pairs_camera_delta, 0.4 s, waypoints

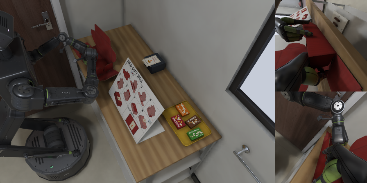R -358 -180 1558, -1 61 79, -52 -68 52, 67, tips 15 -9 124, 15 102 125, 6 44 74, -10 41 66, -21 39 59. L -368 -307 1688, 56 3 83, -64 -62 46, 0, tips 15 -43 124, 16 -54 125, 7 -45 63, -10 -43 56, -22 -42 51. Base. Camera 1188, 3 -61 -79

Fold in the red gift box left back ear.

R: position x=+11 y=+20 z=-40 rotation rx=+3.8 ry=+4.6 rz=+11.6 grip=-1 thumb thumb_x=+0 thumb_y=+0 thumb_z=+0 index index_x=+0 index_y=+0 index_z=+0 middle middle_x=+0 middle_y=+0 middle_z=-1 ring ring_x=+0 ring_y=+0 ring_z=-1 little little_x=+0 little_y=+0 little_z=+0 | L: position x=-2 y=+4 z=+5 rotation rx=-0.6 ry=-0.5 rz=+0.4 thumb thumb_x=+5 thumb_y=-25 thumb_z=-12 index index_x=+6 index_y=+27 index_z=-14 middle middle_x=+0 middle_y=+0 middle_z=+1 ring ring_x=+0 ring_y=+0 ring_z=+0 little little_x=+1 little_y=+1 little_z=+0 | base forward=+0 left=+0 turn_left=-0.1
